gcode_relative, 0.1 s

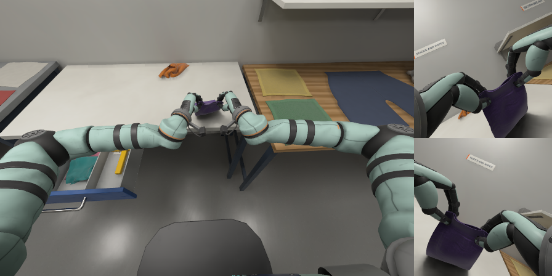R 582 -78 942, 61 41 -68, 74 0 67, 0, tips 13 34 103, 17 46 104, 4 45 104. L 579 -1 942, 61 -41 -68, -74 0 -67, 0, tips 14 -37 102, 18 -48 105, 3 -46 104. Base. Head -3 45. Camera 166 -5 1310, 57 -4 -82, -5 -100 1

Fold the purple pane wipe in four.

T1 G91 G1 X0.5 Y0.0 Z15.2 A-0.1 B2.9 C0.0 S0.0
T2 G91 G1 X0.8 Y0.2 Z15.6 A0.2 B3.0 C0.0 S0.0
T2 M100 (thumb) 0.0 -1.0 -0.1
